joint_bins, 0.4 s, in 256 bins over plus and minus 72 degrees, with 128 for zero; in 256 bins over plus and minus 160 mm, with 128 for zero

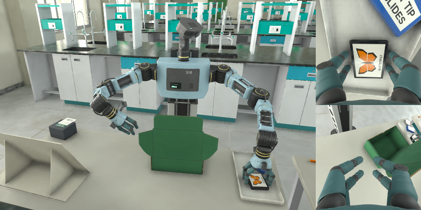R joints 67 51 -59 76 114 -103 -32, 478 -233 185, -32 57 -76, 57 76 33, 21, tips 19 -19 130, 19 18 130, -19 18 130, -19 -19 130. L joints 70 43 -79 55 81 -78 -75, 578 369 20, 1 -2 -100, -7 100 -2, 87, tips 19 52 131, 19 -51 131, -19 -52 131, -19 51 131. Torso joints 667. Base. Camera 1485 40 771, -91 -13 -40, -14 99 -1

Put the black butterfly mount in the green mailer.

128 128 128 128 128 128 128 63 128 121 130 128 137 131 128 137 131 128 119 130 128 128 128 128 128 128 128 199 128 128 128 128 128 128 128 128 128 128 128 128 128 128 128 128
